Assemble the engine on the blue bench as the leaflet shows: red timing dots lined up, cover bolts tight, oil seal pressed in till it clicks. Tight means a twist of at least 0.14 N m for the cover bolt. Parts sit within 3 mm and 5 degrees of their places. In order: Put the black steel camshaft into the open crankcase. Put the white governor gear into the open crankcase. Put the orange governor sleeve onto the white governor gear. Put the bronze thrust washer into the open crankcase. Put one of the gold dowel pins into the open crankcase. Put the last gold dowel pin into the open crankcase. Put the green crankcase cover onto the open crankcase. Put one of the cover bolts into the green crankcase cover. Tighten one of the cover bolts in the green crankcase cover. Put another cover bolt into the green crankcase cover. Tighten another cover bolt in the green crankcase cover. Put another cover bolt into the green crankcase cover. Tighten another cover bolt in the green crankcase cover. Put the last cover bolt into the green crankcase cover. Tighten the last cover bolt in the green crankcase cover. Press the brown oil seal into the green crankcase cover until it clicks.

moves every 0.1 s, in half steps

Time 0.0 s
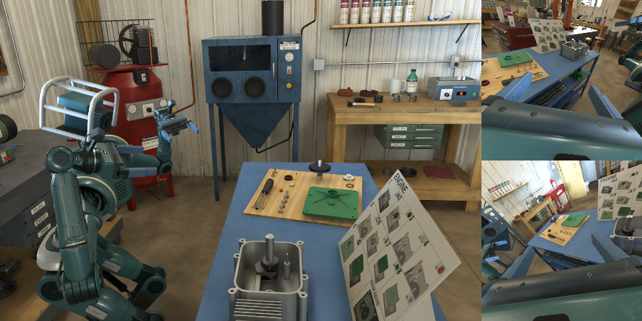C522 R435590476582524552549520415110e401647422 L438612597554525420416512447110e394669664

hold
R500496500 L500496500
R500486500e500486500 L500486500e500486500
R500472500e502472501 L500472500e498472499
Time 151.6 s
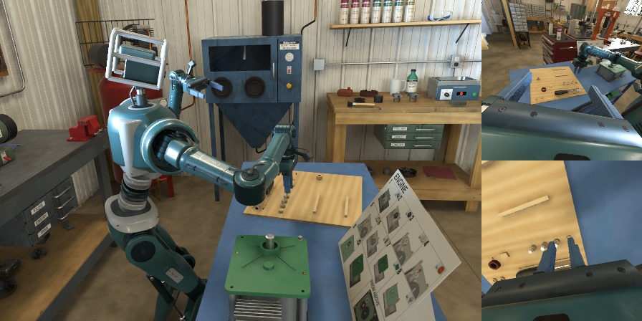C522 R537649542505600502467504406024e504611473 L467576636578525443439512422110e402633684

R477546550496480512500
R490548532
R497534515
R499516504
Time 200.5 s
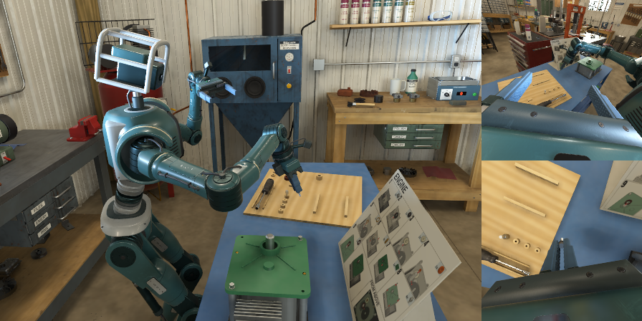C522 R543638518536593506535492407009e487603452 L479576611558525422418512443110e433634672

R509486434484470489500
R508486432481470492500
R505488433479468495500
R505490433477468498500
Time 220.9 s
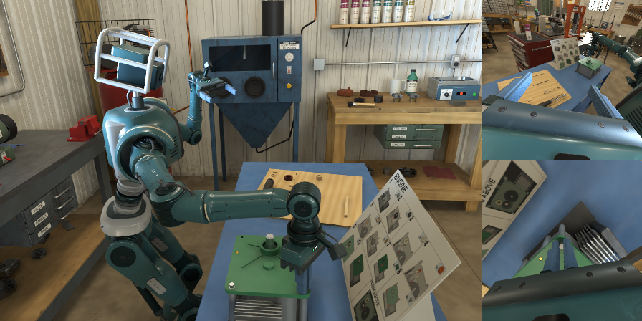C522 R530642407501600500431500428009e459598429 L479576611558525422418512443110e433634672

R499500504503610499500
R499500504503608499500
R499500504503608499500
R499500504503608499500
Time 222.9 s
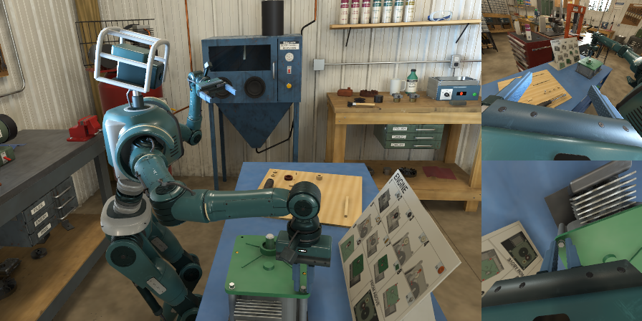C522 R530642407500600500401500517016e459598429 L479576611558525422418512443110e433634672

R501500498500390500500
R501500498498390499500
R500500500498392499500
R500500500497392501500
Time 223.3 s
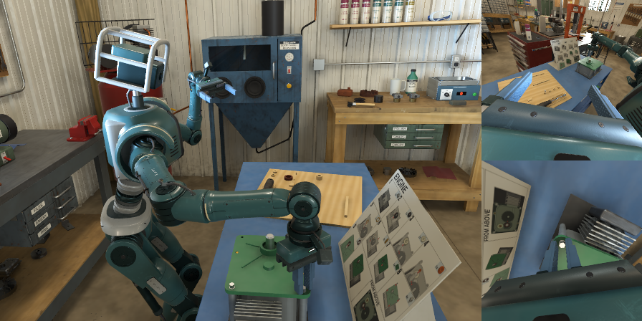C522 R530642407501600500420501441016e459598429 L479576611558525422418512443110e433634672

R500500500499390502500
R500500500499390502500
R500500500498392499500
R500500500498392499500
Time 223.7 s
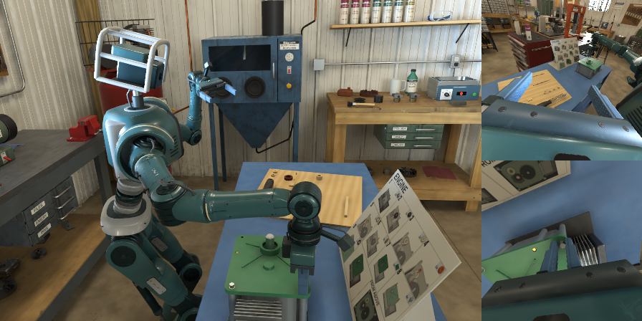C522 R530642407500600500487500401016e459598429 L479576611558525422418512443110e433634672

R498500499499392502500
R500500500499392502500
R500500500500390500500
R500500500498390499500
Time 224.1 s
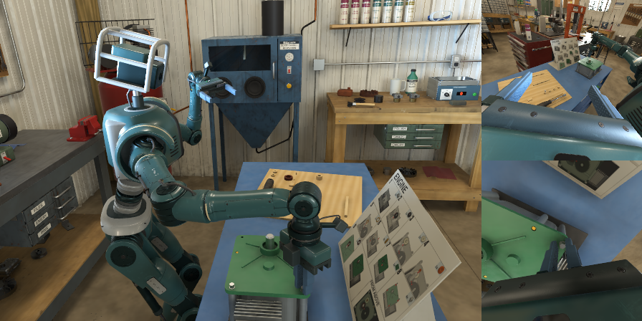C522 R530642407500600500563500422016e459598429 L479576611558525422418512443110e433634672

R500500500497392501500
R500500500499392502500e499494497
R500500500499390502500
R500500500500392500500
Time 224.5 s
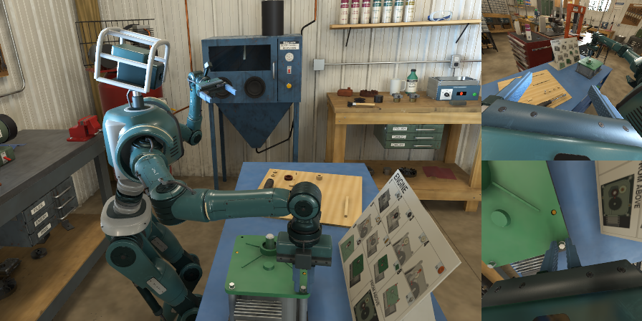C522 R530642407500600500600500491016e459597429 L479576611558525422418512443110e433634672

R500500500500392500500
R500500500498392499500
R500500500497398501500
R500500500499434502500
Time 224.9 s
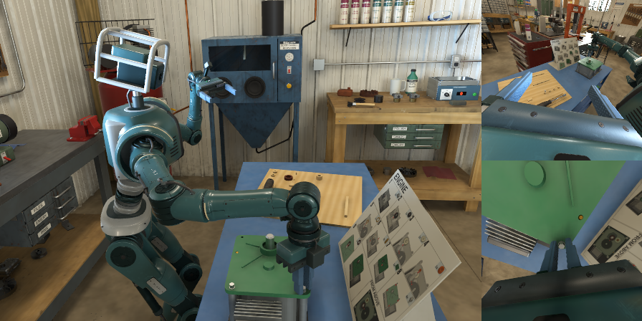C522 R530642407501600500577500564016e459597429 L479576611558525422418512443110e433634672

hold
hold
hold
R500500500500500500484
hold
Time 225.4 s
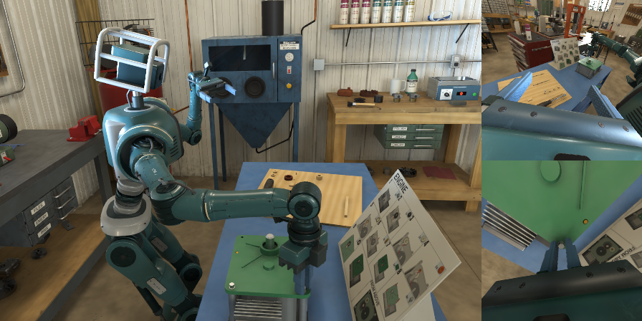C522 R530642407500600500569500572014e459598429 L479576611558525422418512443110e433634672

hold
hold
R502500501500508500500
R502500501501544498500
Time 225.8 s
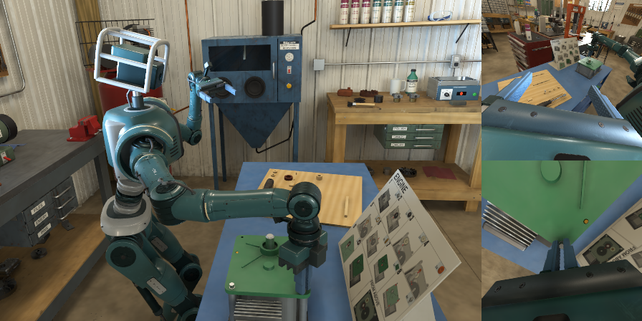C522 R530642407500600500571500571009e459598429 L479576611558525422418512443110e433634672

R502500501501584498500
R502500501501606498500
R502500501501608498500
R502500501503608499500
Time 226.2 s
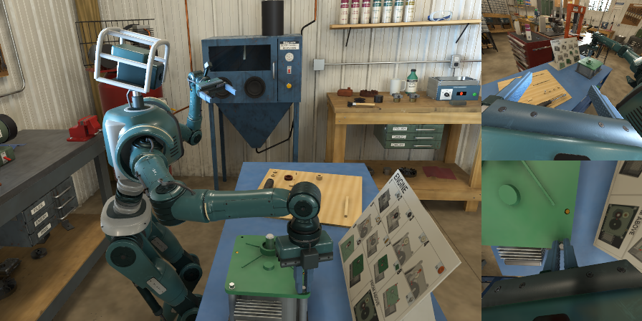C522 R530642407500600500600500508009e459598429 L479576611558525422418512443110e433634672

R502500501503608499500
R500500500501608498500
R499500502501608498500
R499500502501610498500
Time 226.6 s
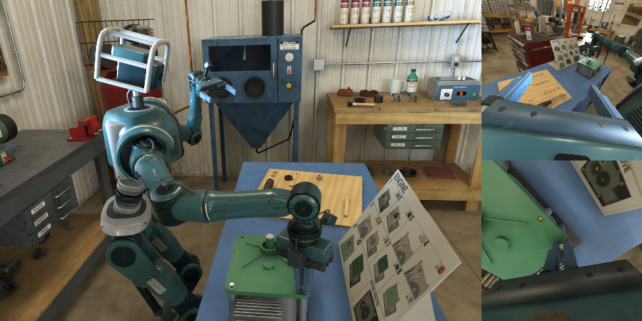C522 R530642407500600500575500434009e459598429 L479576611558525422418512443110e433634672

R499500502503610499500
R499500502503608499500
R499500502503608499500e499494497
R499500502502608501500
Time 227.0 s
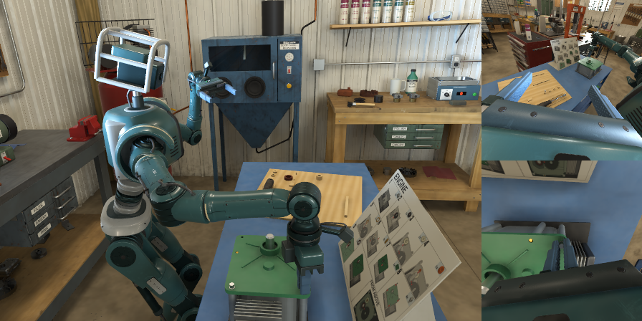C522 R530642407501600500505500400009e459598429 L479576611558525422418512443110e433634672

R498500503502610501500
R498500503503610499500
R498500503503608499500
R499500504503608499500
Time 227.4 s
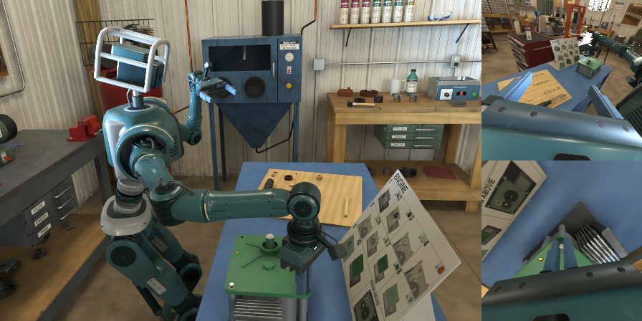C522 R530642407501600500431500427009e459598429 L479576611558525422418512443110e433634672

R499500504503610499500
R499500504503608499500
R499500504503608499500
R499500504503608499500
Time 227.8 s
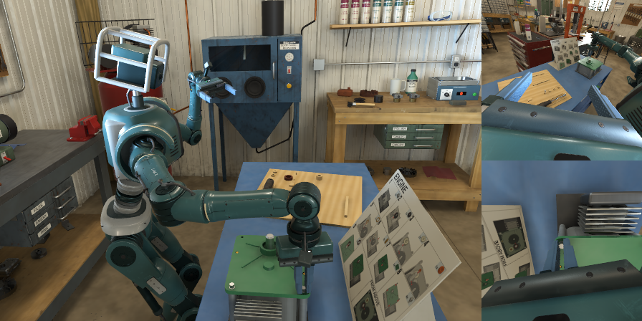C522 R530642407500600499400500500009e459598429 L479576611558525422418512443110e433634672

R499500504503608499500
R501500506504608498500
R501500506504608498500
R502500504504608498500
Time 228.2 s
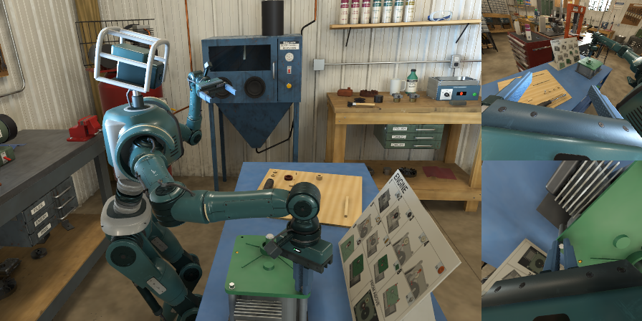C522 R530642407500600499430501572009e459598429 L479576611558525422418512443110e433634672

R502500504503602499510
R502500504503564499507
R501500503503524499500
hold
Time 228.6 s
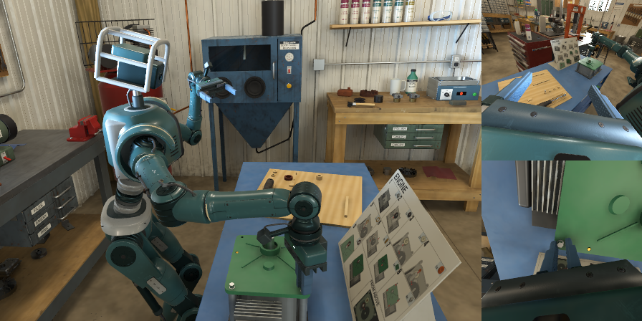C522 R531642408500600500472500596016e459599429 L479576611558525422418512443110e433634672

R498500499500492500500
R500500500497454501500
R500500500497414501500
R498500499500396500500e498492499 Le502500501
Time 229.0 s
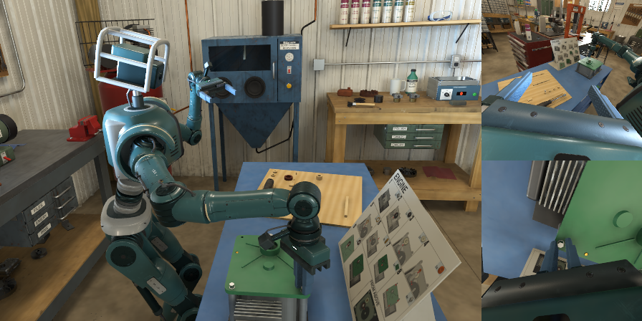C522 R530642407500600500443501582016e459599429 L479576611558525422418512443110e433634672

R498500499500392500500
R501500498497392501500
R502500501497390501500
R502500501499390502500
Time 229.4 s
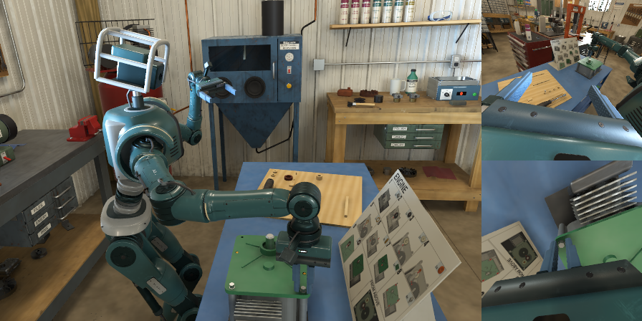C522 R530642407500600500401500516016e459598429 L479576611558525422418512443110e433634672

R500500500500392500500
R500500500500392500500
R498500499498392499500
R500500500497392501500
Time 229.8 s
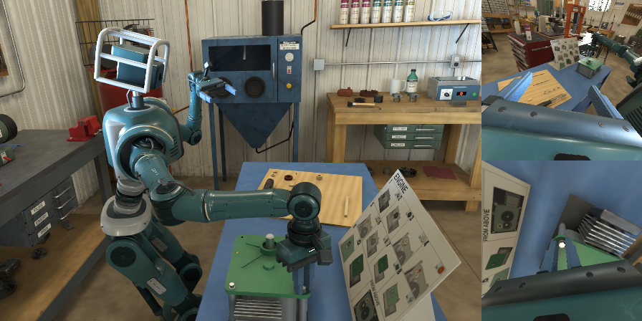C522 R530642407500600500420501440016e459598429 L479576611558525422418512443110e433634672

R500500500497390501500
R502500501500390500500
R500500500500392500500
R500500500498392499500
